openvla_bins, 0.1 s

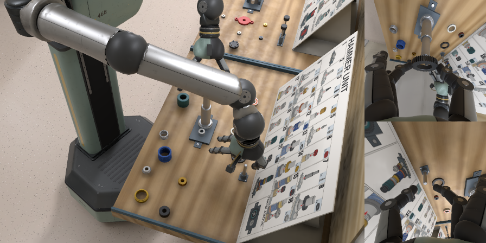R 187 116 1250, 11 47 88, -85 -42 33, 33, tips 0 -26 145, 23 102 129, 0 24 146, -23 101 131. L 77 -108 1303, -1 95 31, 100 3 -3, 50, tips 0 33 145, 23 -82 144, 0 -34 147, -23 -82 144. Camera 1945, 0 -62 -78

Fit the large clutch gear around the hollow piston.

128 129 129 128 128 128 47 128 128 128 128 128 128 128 128 128 128 128 128 128 136 137 129 129 127 71 128 128 128 128 128 128 128 128 128 128 128 128
